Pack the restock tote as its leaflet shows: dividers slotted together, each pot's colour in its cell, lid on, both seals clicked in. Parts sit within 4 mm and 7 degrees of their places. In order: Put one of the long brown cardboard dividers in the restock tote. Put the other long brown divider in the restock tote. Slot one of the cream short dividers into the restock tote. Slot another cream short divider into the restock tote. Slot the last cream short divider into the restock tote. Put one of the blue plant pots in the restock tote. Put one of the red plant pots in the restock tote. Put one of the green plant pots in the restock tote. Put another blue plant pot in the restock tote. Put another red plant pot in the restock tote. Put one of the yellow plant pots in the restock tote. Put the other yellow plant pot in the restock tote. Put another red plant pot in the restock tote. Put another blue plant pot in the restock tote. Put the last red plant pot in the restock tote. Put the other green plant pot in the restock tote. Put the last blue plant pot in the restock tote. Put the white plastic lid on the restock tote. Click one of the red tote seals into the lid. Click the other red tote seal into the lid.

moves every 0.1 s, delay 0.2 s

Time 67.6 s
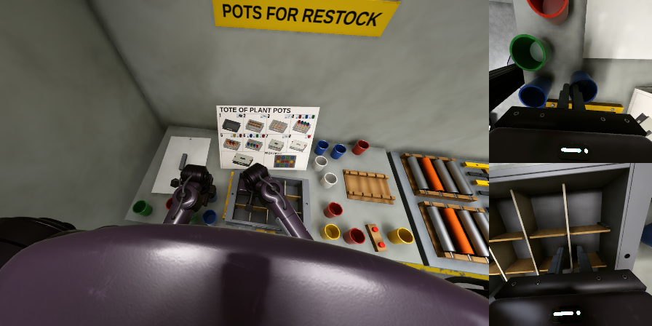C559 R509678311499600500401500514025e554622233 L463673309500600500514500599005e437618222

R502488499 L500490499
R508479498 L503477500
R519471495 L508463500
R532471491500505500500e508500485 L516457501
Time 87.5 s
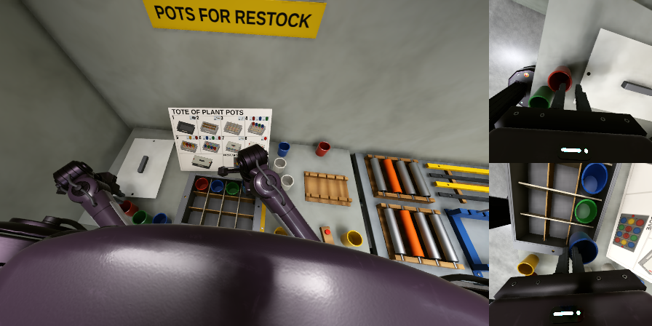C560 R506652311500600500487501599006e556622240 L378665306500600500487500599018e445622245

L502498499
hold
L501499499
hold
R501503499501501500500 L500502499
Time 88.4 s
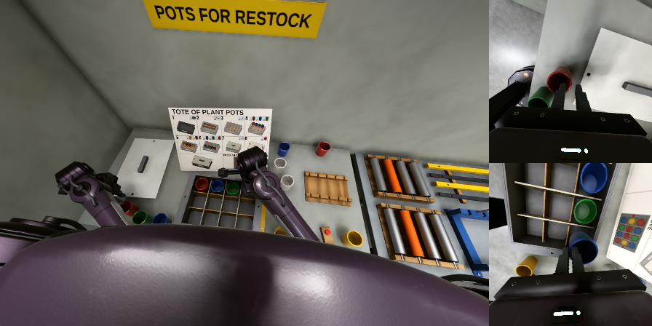C560 R506655311500600501487499599006e557622239 L378667306500600500487500599018e445622245

R501534500 L501511499
R501527499501500500512 L501505499
R501515499
R501505499
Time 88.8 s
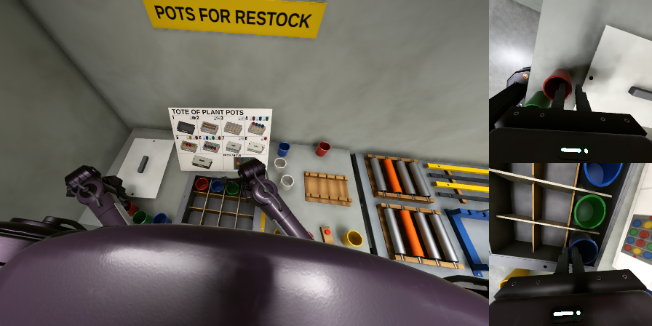C560 R506671312500600503487497599006e557622236 L378674306500600499487501599018e445622245

hold
hold
hold
hold
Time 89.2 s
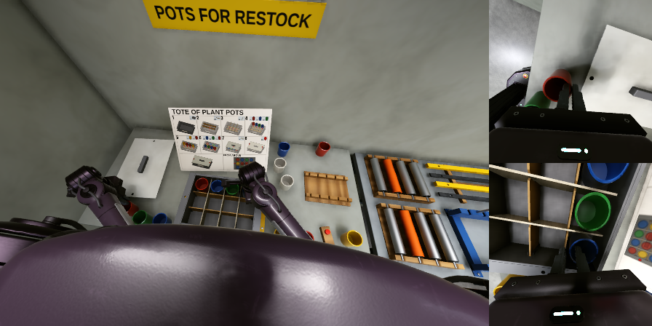C560 R506673312500600503487497599018e557622235 L378674306500600499487501599005e445622245

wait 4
R501499500
hold
hold
hold
R502491498 L501492500
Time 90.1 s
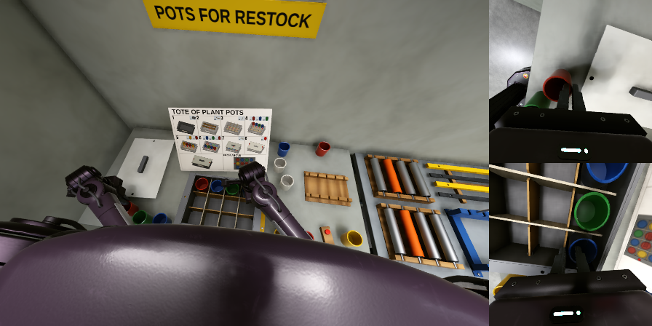C560 R506673312500600503487497599018e557622235 L378674306500600499487501599005e445622245

R504482497 L502482500
R513471493 L508469499e496500495
R523465489499501500500e514500494 L516460499500501500500e497500492
R531470485499509500500 L528460499500507500500
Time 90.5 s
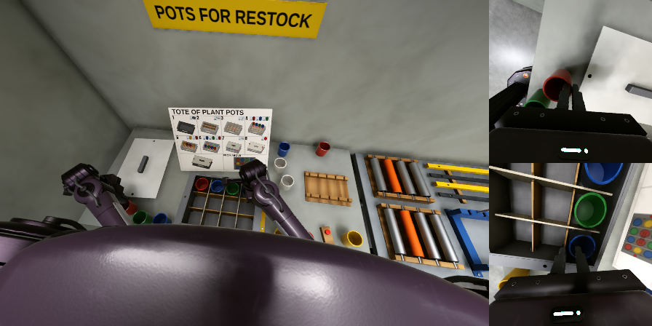C560 R508668311500600503487497599018e558622235 L379669306500600500487500599005e445622244

R537479482499518500500 L539468500500512500500
R543486480499525500500 L547481500500516500500
R546491478499530501500 L550490501500519499500
R547495477499529501500 L551496501500518499500
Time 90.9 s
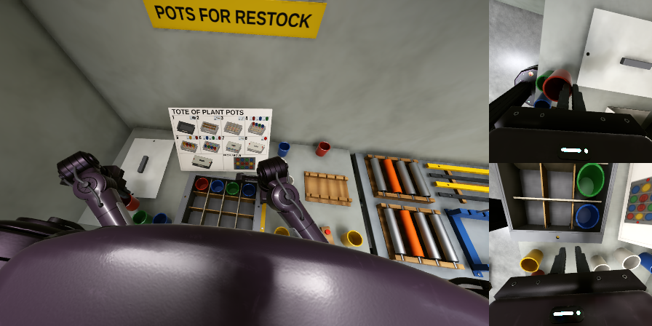C560 R522656305500600502506498600018e565622230 L393654306499600500500500600005e447622239

R548497477499527500500 L552498501500517499500
R548500477499525499500 L552499501500517500500
R549502476499524500500 L552500501500516500500
R549506477499524500500e501489467 L552500501500516499500e496495481
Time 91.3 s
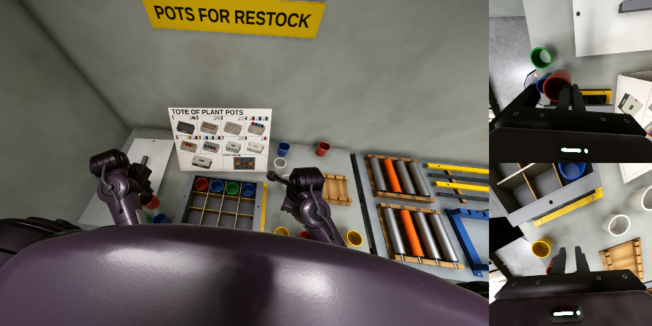C560 R542654295500600501547499588018e574619216 L415652307500600500527500596005e454621230

R547509477499524499500 L551500501500516499500
R547511478500524499500 L551500501500516499500
R547512478500523500500 L551500502500516499500
R547512478500523500500 L551499502500516500500
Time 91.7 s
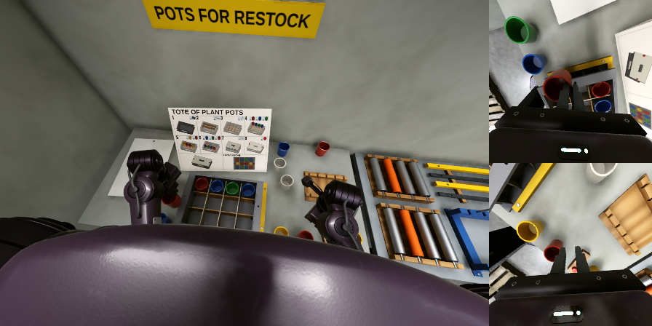C559 R563657286500600500576500565018e574614201 L438652308499600500550500587005e452618222

R547513478500524499500 L551500501500516500500
R546513478499523499500 L549500502500516499500
R544511479499521499500e479505510 L546500502500515499500
R533509484500516499500e487505510 L535500501500511500500
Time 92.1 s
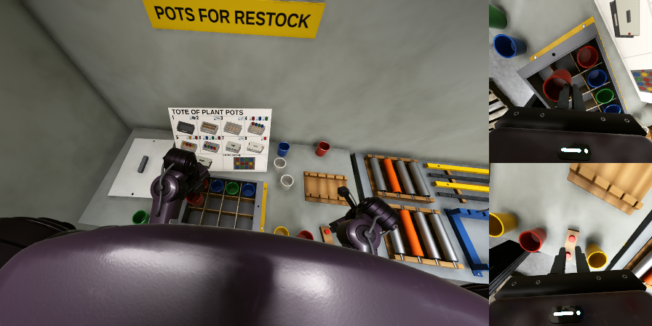C559 R584662276499600501594500534018e559613194 L461652309499600500570500572005e447619222

R520506490500510499500e492504508 L522500500500507500500
R509503494500505500500e497502504 L509499500
Re500501502 L501499499
hold
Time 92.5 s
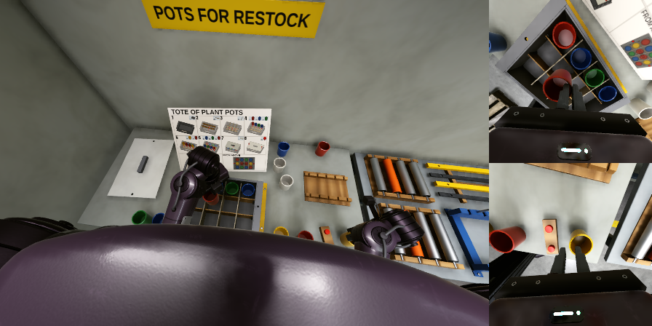C559 R597665270500600500599500514018e551615198 L474652309500600500580500561005e445620227

hold
hold
hold
R499500500
R498500500 L498500499
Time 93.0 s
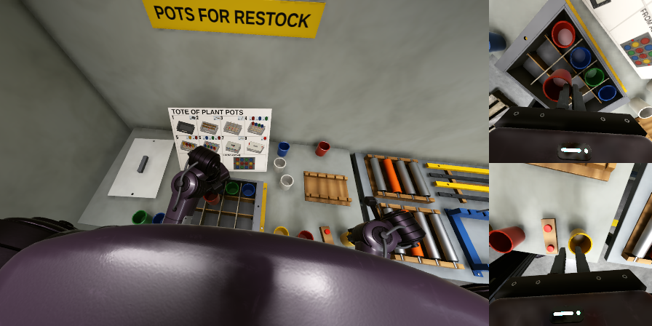C559 R597665270500600500599500513018e551615198 L474652309500600500579500561005e446620227

hold
hold
hold
R499504499 L499506499
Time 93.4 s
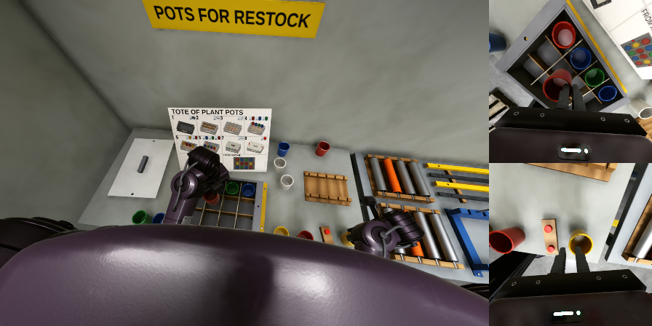C559 R597665270500600500599500513018e551615198 L474652309500600500579500561005e445620227

R498509499 L499514499500500501500
R498515499499500499500 L498525499499500502500
R499518499499501499482 L497534499
R499514499 L498536499499500501500
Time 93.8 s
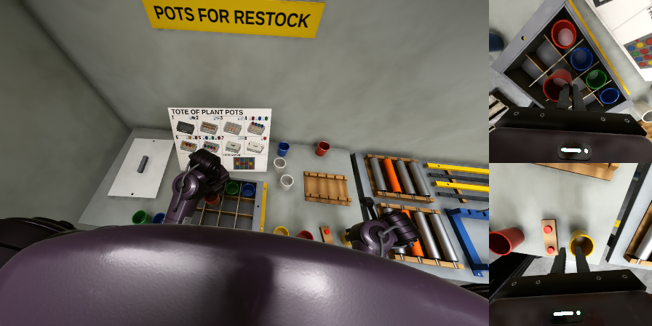C559 R596668270500600500599500513018e549615199 L473657309499600499579501561005e444620227

R499507499 L499532499500500501513
R499503499 L500520499
L500509499
L500503499
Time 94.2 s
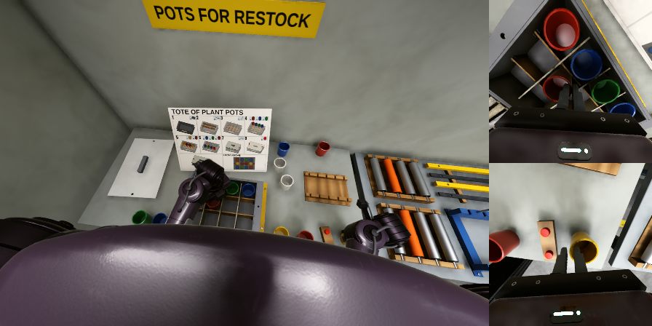C560 R596674270500600499599500512006e545616202 L473672309497600498579504561005e440620227

hold
hold
hold
hold
R499493499 L499494499
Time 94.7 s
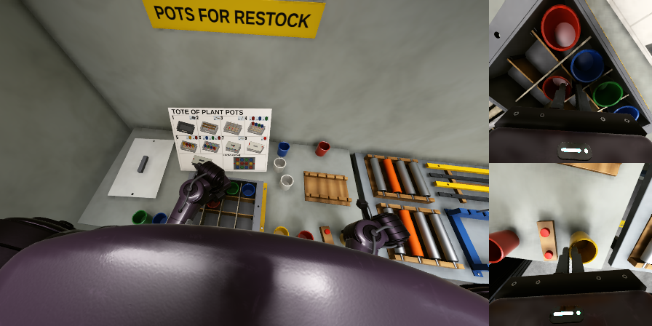C559 R596674270501600500599499512005e545616202 L473673309497600499579503561018e439620228

R498483499 L498486499
R492470502 L495477501500501499500
R482462504500499500500 L489473503501501499500
R472465506500493500500 L480480505501501498500
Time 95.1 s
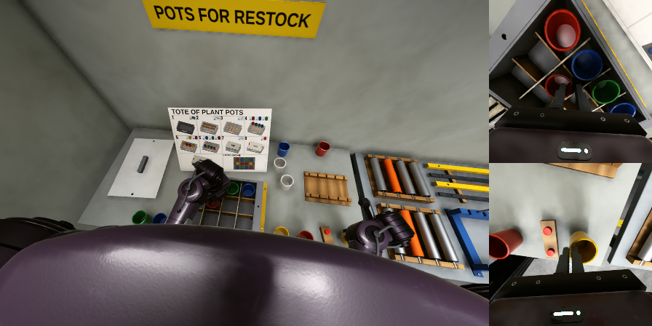C560 R595669270501600499599500512005e548615200 L473669309497600498579503561018e440620227

R464473508500487501500 L473491507501502498500
R458481510501478501500 L476497507501502499500
R455487512501471501500 L483500505
R452492513500470500500e527498506 L491500502
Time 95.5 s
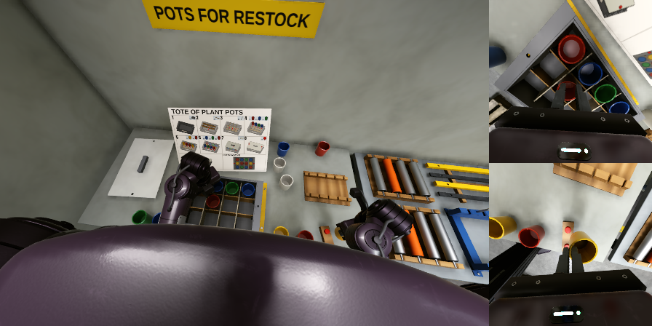C559 R582655274500600499596500526005e564611191 L463662312500600500581500559018e446620225

R450495513500471500500e528502514
R449497513501473501500e522506520
R448498513501474501500
R448499513501475501500
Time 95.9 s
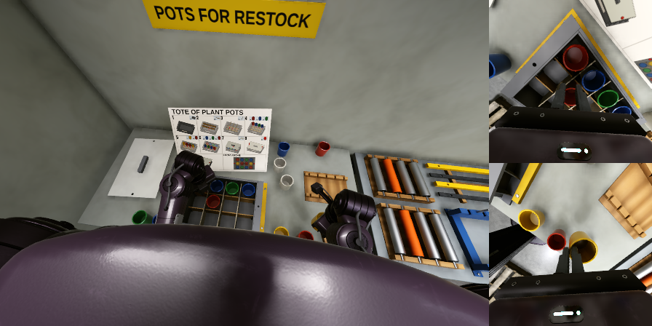C559 R561652279501600499576500565005e576610193 L461662313500600500581500558018e448620225

R448499514500475501500
R448499515500475501500
R448499514501475501500
R447499514501475501500
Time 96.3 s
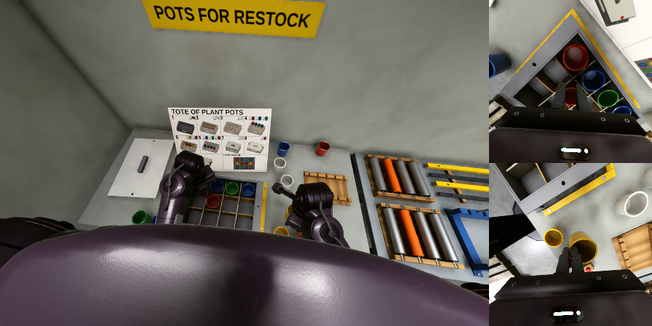C559 R539652285501600499546500589005e580614206 L461662313500600500581500558018e448620225

R448499514500475500500
R449499514500475501500
R453498513501477501500
R464498510501483501500
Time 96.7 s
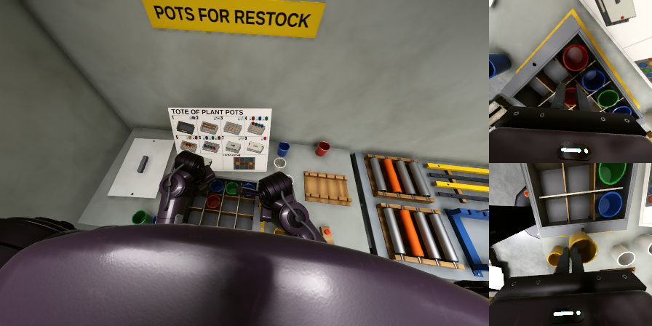C559 R517652291501600499510501599005e572620221 L461662313500600500581500558018e448620225

R477499506501489501500
R490499502
R498499500
R500499499500500500500
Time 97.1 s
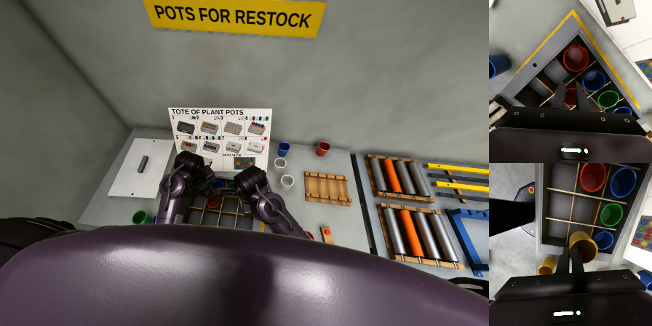C560 R504652294500600500488500599005e563622230 L461662313500600500581500558018e448620225

hold
R500499500
hold
R501503499
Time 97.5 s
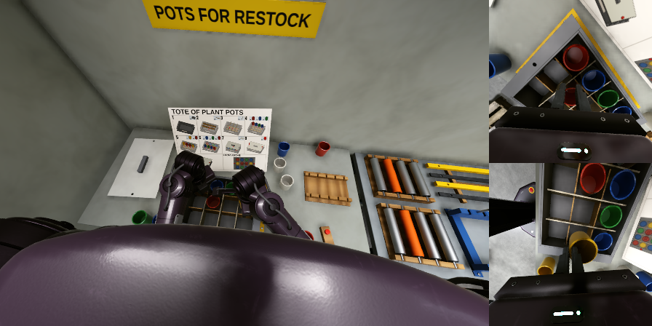C560 R503652294500600500487500599005e562622231 L461662313500600500581500558018e448620225

R501509499501500500500
R501519500502500500500
R500530501
R500535500502500500500
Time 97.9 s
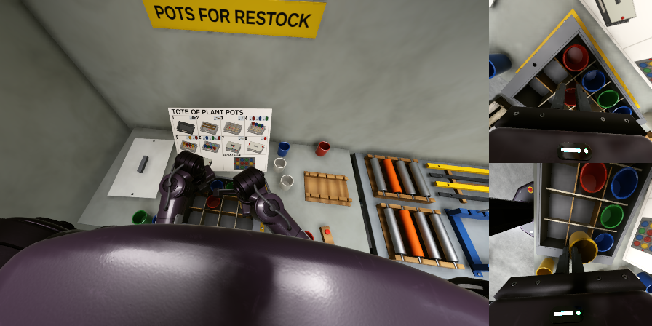C560 R503655295500600501487499599005e562622230 L461662313500600500581500558018e448620225

R500534499
R501527499501500501513
R501515499
R500505499
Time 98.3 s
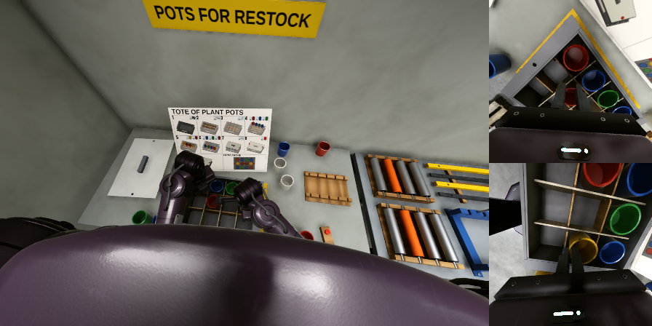C560 R503670295500600503487497599005e564622227 L461662313500600500581500558018e448620225

hold
hold
hold
hold
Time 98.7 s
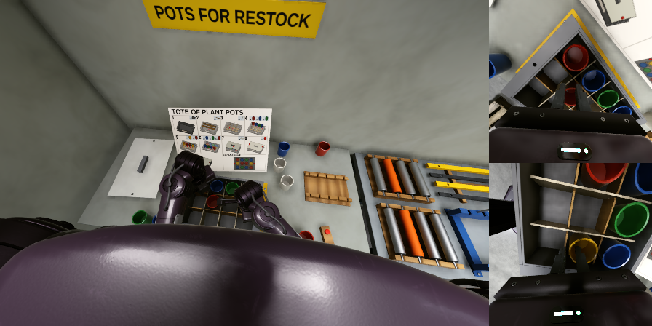C559 R503673295500600503487497599018e564622226 L461662313500600500581500558018e448620225

hold
hold
hold
hold
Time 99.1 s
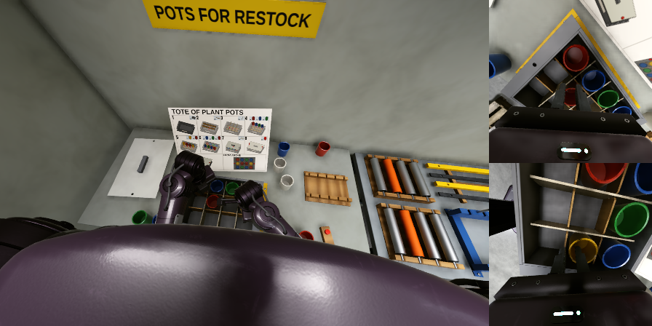C560 R503673295500600503487497599018e564622226 L461662313500600500581500558018e448620225

hold
R501492499
R503483501
R511475508
R519471515500501500500 L501499499500501500500
R523477519500509501500e498500507 L507500496500504500500
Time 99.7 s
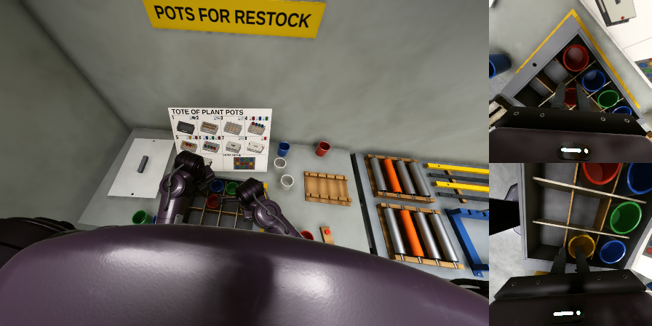C560 R505668296500600503487497599018e564622226 L461662313500600500581500558018e448620225

R525486522500519502500e498500506 L516500491500509500500
R530492526500525503500e495500505 L529501484500515500500
R534496530500526503500e492501506 L541501479500521500500
R537498533501525503500e491501510 L546501476500524500500
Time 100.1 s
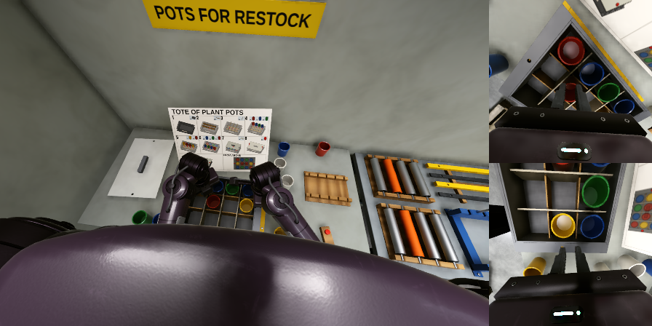C560 R515659305498600503507497600018e563622228 L466663310500600500587500550018e447619224

R538499534501524503500 L548501475500525500500
R539499534501523503500 L548502475500525500500
R538500534501523502500 L548502475500525499500
R538500534500522502500 L548501475500525499500
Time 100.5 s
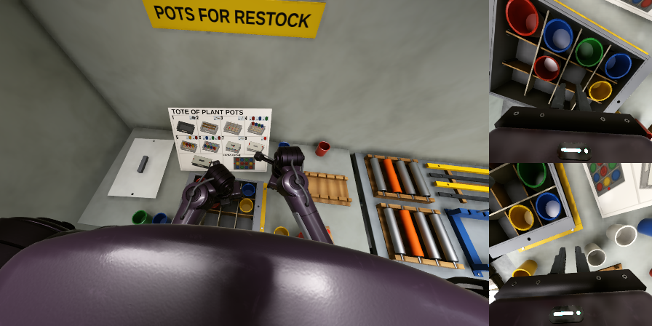C559 R531659320494600505544498590018e559622232 L486663300499600500599501516018e442619224

R538500534501522502500 L548501475500525500500
R538501534502523502500 L548502475500525500500
R539503534503523501500 L548501475499525499500
R538503534503522501500 L547501476499525499500
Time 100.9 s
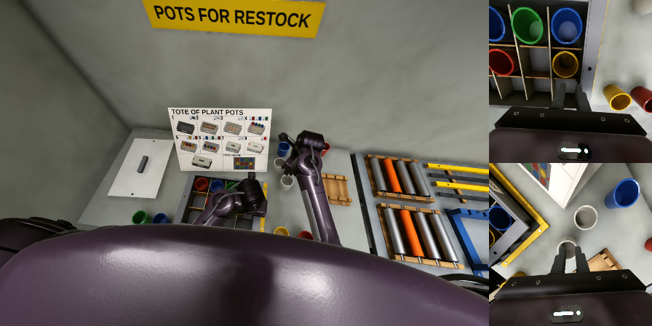C560 R548659336492599508572500570018e555622242 L507664289499600501597501477018e442621229

R538504533503522500500 L544501477500523499500
R538504534503523500500 L533501482500517499500
R538504534503523500500 L521500489500511499500
R538504534503523500500 L509500495500505500500
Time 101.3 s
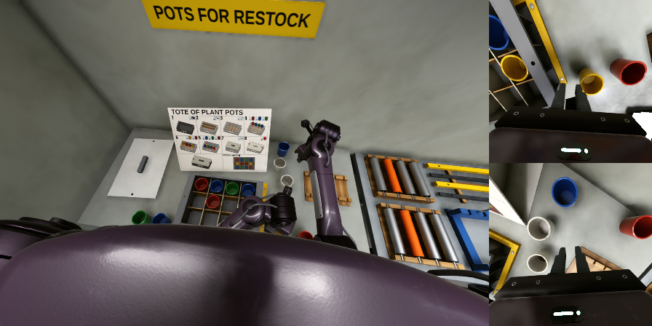C560 R565661351494599514591499541018e555619254 L526665279500600500583501445018e449622236

R538504534503522500500
R537503533503522500500 L499499499
R534502530503520500500
R526501522503515500500
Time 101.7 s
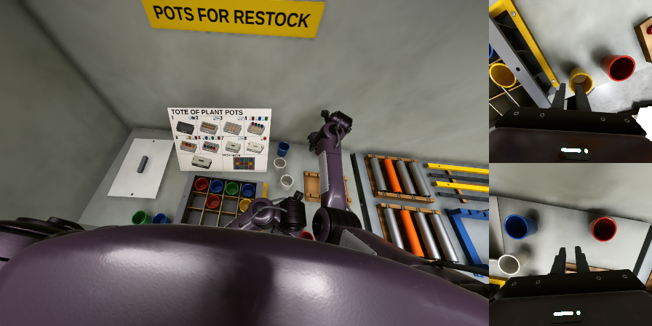C560 R582664366499598519600500508018e557612269 L530665277499600500579501439018e453622238

R516500514502510500500
R507500505501505499500
hold
R499499498
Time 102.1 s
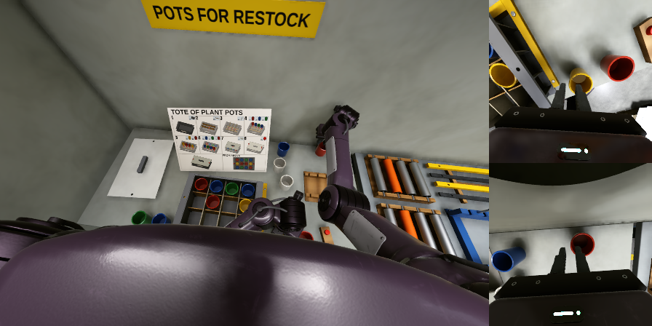C560 R592665375502598521599501487018e560603280 L530665277499600500579501439018e453622238

hold
L499500499
hold
L499502499
L498506499500501499500
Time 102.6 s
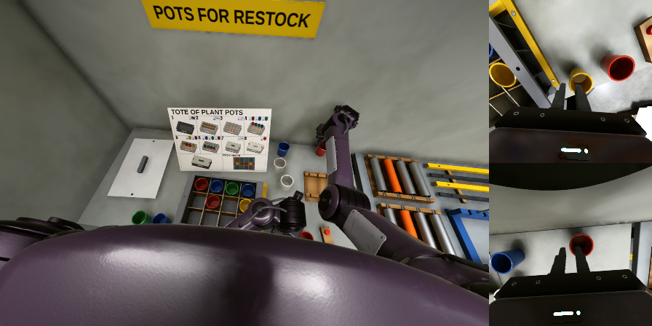C560 R592665375503598521599500487018e560603280 L530665277500600500579501439018e453622238

L498512499
L498518500
L498518500500500500481
L499511499
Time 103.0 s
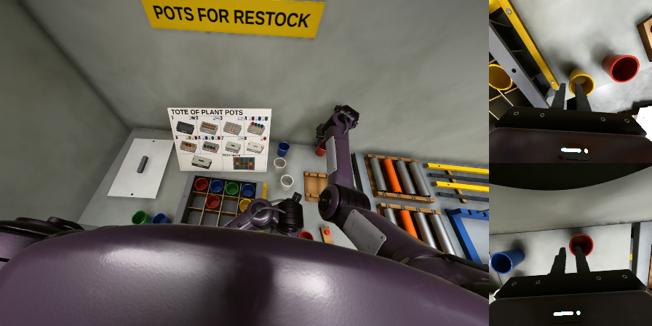C560 R592665375503598521599500487018e560603280 L530669277500600500579500439018e451622239

L500505499
R499498499
hold
hold
